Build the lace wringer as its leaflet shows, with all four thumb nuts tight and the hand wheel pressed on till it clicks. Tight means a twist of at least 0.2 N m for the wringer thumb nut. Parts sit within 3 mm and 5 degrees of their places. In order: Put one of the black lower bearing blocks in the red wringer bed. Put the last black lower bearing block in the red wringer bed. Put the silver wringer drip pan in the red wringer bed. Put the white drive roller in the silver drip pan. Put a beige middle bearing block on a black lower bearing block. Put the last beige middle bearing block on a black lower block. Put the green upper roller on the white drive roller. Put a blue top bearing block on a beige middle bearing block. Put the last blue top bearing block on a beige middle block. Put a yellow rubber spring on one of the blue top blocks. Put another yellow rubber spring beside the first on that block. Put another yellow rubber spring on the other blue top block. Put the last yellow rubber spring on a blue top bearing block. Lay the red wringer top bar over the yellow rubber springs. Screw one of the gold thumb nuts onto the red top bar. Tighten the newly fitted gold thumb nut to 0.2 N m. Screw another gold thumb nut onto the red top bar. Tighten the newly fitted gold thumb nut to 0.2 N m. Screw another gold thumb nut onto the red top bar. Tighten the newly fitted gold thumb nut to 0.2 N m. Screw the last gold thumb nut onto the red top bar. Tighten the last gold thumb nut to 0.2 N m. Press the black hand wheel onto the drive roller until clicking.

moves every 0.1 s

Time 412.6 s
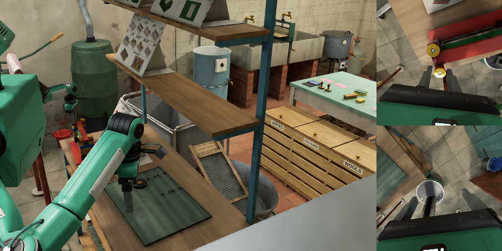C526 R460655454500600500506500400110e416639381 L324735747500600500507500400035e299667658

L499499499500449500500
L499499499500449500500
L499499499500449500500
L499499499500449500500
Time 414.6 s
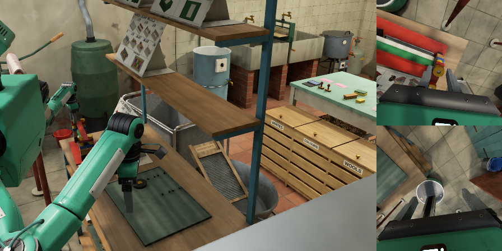C526 R460655454500600500506500400110e416640381 L324736747500600500439501579029e318685654

L499498499501511500500
L498498500501530500500
L498498500500546500500
L498498501501553500500
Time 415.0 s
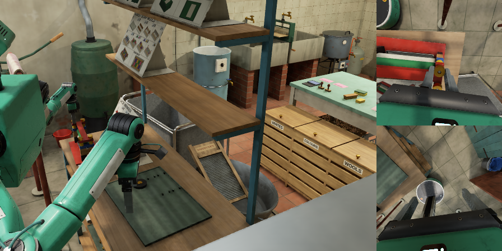C526 R460656454500600500506500400110e416640381 L324736746500600500475501597025e315684654

L498498501501555500500
L498498501500555500500
L498498502500555500500e487486504
L499498502500555500500
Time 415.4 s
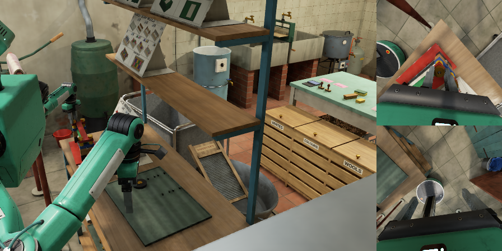C526 R460655454500600500506500400110e416639381 L324736746500600500555500584024e309679654

L499499502501554500500
L499499502501554500500
L499499502500555499500
L499499502500555499500
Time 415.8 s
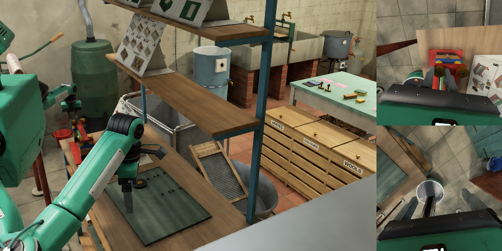C526 R460656454500600500506500400110e416639381 L324736746500600499599500517024e305675655

L499498502501551499500
L500498503501532499500
L500498502501512500500
hold
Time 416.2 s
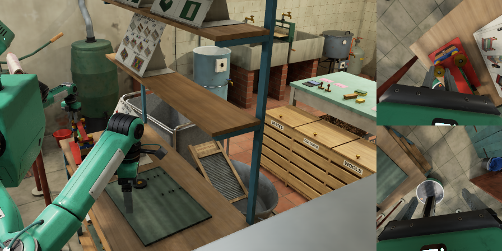C526 R460656454500600500506500400110e416639381 L324736746500600499595500469024e303673656

hold
L500498502501512499500
L500498502501524499500
L500498502501528499500
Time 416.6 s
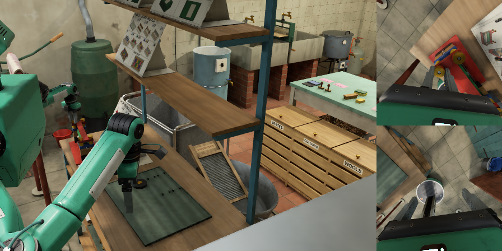C526 R460656454500600500506500400110e416639381 L324736746500600500588500453024e302672656

L500498502501529499500
L500498502500529499500
L500498502500529499500
L500498502501529499500
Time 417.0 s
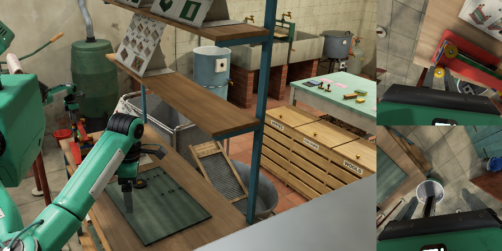C526 R460656454500600500506500400110e416639381 L324736746500600500561500420024e301670657

L500498502500528499500
L500498502500528499500
L500498502501529499500
L500498502500529499500
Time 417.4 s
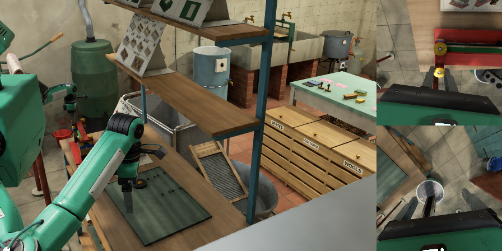C526 R460656454500600500506500400110e416639381 L324736746500600500522500403024e300668657

L500498501500529499500
L500498501501529500500
L500498501501528500500
L500498501500528499500
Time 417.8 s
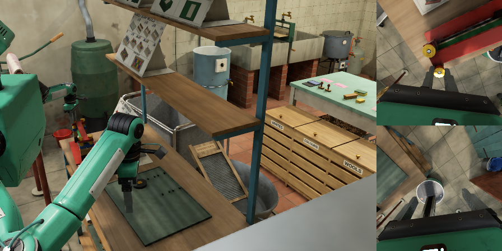C526 R460655454500600500506500400110e416639381 L324736746500600500480500402024e299666658

L500498501500529499500
L500498501501529500500
L500498501501529500500
L500498501500529499500
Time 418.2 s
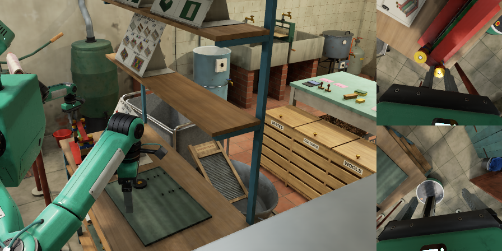C526 R460655454500600500506500400110e416639381 L324736746500600500441500419024e298664658

L500498501500528499500
L500498501501528499500
L500498500501529499500e496493502
L500498500501529499500
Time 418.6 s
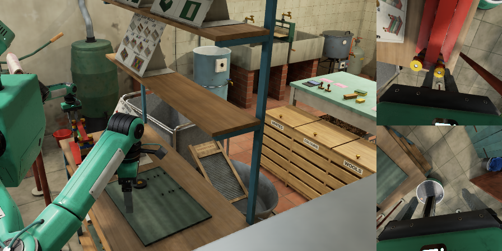C526 R460656454500600500506500400110e416639381 L324736747500600500413500451024e298662659

L500498500501529499500
L499498500500528499500
L499498500500526499500
L499498500501516499500
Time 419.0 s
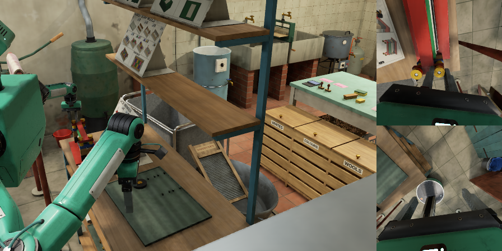C526 R460656454500600500506500400110e416640381 L324736747500600500400500490024e297660660

L499498500501506499500
hold
hold
L499499499500500500500
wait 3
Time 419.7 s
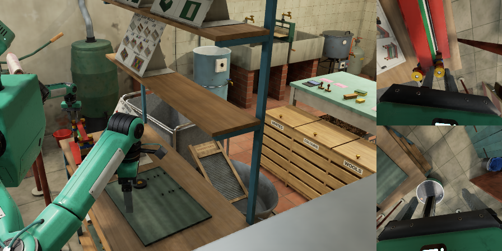C526 R460655454500600500506500400110e416639381 L324736747500600500400500495024e297660660

L499498500500495500515
L499498500500486500511
L499498500500470500500
L499499499501455500500
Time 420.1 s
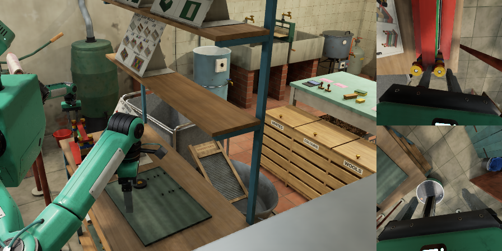C526 R460655454500600500506500400110e416640381 L324736747500600500407500462035e297661660

L500499499501448500500
L499499498500446500500
L499499498500447500500
L499499499500447500500
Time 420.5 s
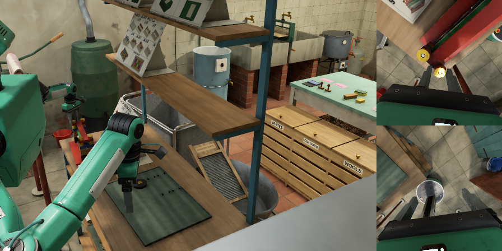C526 R460655454500600500506500400110e416640381 L324736747500600500464500407035e298665658

L499498499500447500500
L499498499500447500500
L500499499500446500500
L499499499500446500500
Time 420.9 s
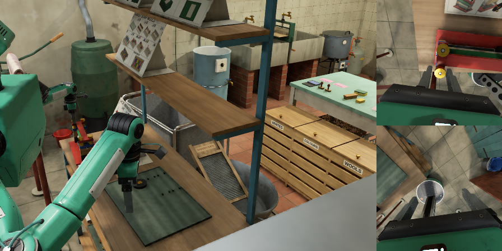C526 R460655454500600500506500400110e416640381 L324735747500600500544500410035e300669657

L499499499500447500500e505506499
L499499499500450500500
L499499499500462501500
L499499499500476500500
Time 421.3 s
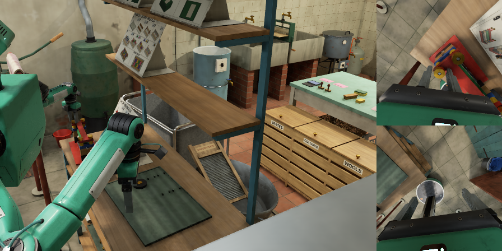C526 R460655454500600500506500400110e416639381 L324736747500600500590500456035e302671656

L500498499500489500500
L499499499500497500500
hold
L499499499500500500465
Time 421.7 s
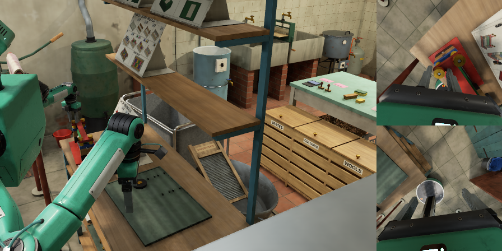C526 R460655454500600500506500400110e416639381 L324736747500600500593500462035e303672656

hold
L499498499
hold
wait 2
L499498499500513500500
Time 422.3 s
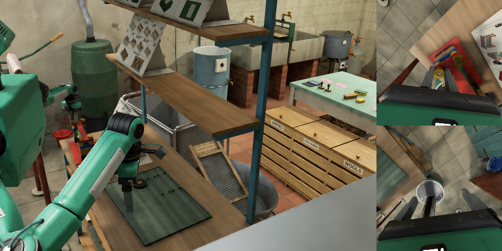C526 R460655454500600500506500400110e416639381 L324736747500600500593500462026e303672656

L499498499500526500500
L498498499500529500500
L498498499500530500500
L498498499500530500500
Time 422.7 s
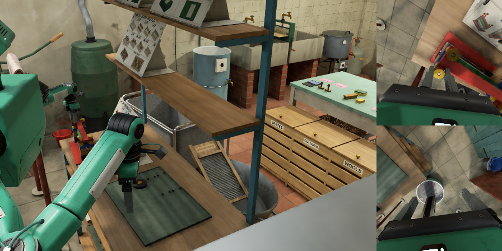C526 R460656454500600500506500400110e416639381 L324736747500600500569500428026e301670657

L498498499500528500500
L497498499500521500500
L497498500501514500500
L497498500501511500500
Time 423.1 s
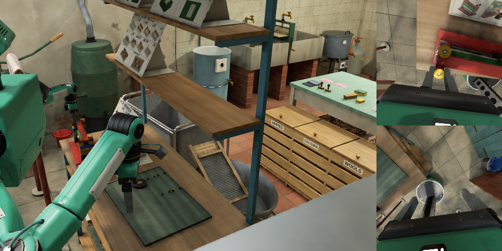C526 R460656454500600500506500400110e416639381 L325736747500600500543500410024e300669657

L499499499500499500500
hold
hold
L498499499
hold
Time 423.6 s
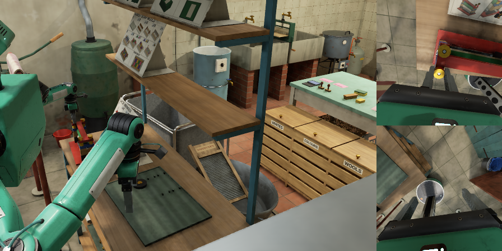C526 R460655454500600500506500400110e416639381 L325736747500600500543500410024e300669657

hold
L498499499500503500500
L498499499500508500500
L498499499500508500500
